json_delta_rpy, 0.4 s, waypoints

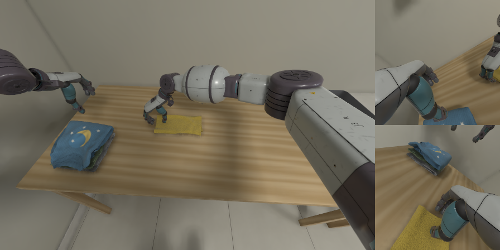R 755 167 812, 0 -9 -100, 2 100 -9, 46, tips 21 25 153, 30 92 154, 6 92 154. L 685 430 1015, 14 0 -99, -99 -2 -14, 80, tips 21 -8 153, 30 -108 154, 6 -108 154. Base. Head 0 49. Camera 212 0 1395, 66 0 -75, 0 -100 0

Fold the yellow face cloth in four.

{"right": {"position": {"x": 0.3, "y": -0.2, "z": -9.0}, "thumb": {"thumb_x": 0.1, "thumb_y": -0.3, "thumb_z": 0.0}, "middle": {"middle_x": 0.0, "middle_y": -0.7, "middle_z": 0.3}}, "left": {"position": {"x": 0.1, "y": -0.2, "z": 0.1}, "thumb": {"thumb_x": 0.1, "thumb_y": -0.7, "thumb_z": 0.0}, "index": {"index_x": -0.1, "index_y": 0.0, "index_z": 0.0}}, "base": {"forward": 0.0, "left": -0.2, "turn_left": 0.0}}
